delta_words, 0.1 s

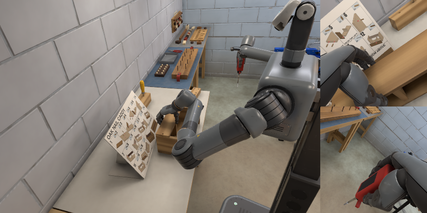R 505 643 1397, 2 100 5, 20 -5 98, 35, tips 17 20 124, 26 71 125, 6 72 125, -14 65 121. L -12 752 948, 1 100 8, 94 2 -34, 69, tips 17 -4 124, 27 -89 125, 6 -90 124, -16 -90 121. Base. Camera 892, -5 57 82, 100 8 0

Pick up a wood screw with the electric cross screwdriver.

R up 1 near 1 close 15t507552474i497467487m500482494r500493498 L down 1 near 1 tipaway 0 close 15t503467496i502518499m500511499r497505500 B500500500
